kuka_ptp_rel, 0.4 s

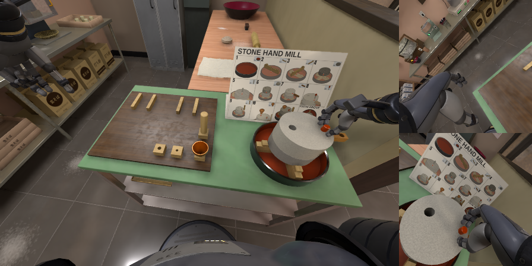R joints 104 109 -91 133 -111 73 -139, 377 -452 176, 2 -3 -100, 97 -26 3, 31, tips 15 24 125, 24 69 126, 6 70 126, -10 40 60, -22 40 54. L joints 138 51 -121 101 -84 104 -72, 494 327 302, -10 -18 -98, -35 -92 20, 81, tips 15 1 124, 24 -95 126, 6 -95 125, -10 -40 66, -21 -39 60. Torso joints 624. Base. Head -7 52. Camera 125 -9 529, 62 -7 -78, -12 -99 0

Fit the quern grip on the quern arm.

R: PTP_REL {A1 0.72, A2 -1.26, A3 3.11, A4 -0.39, A5 2.46, A6 3.04, A7 -0.16}
R: GRIP(34.0)
R: SET_thumb({thumb_x 0.0, thumb_y -3.6, thumb_z 0.0})
R: SET_index({index_x -0.5, index_y 3.7, index_z 0.0})
R: SET_middle({middle_x 0.0, middle_y 3.9, middle_z 0.1})
R: SET_ring({ring_x 0.0, ring_y -0.1, ring_z 1.2})
R: SET_little({little_x 0.5, little_y -0.8, little_z 5.4})
L: GRIP(81.0)
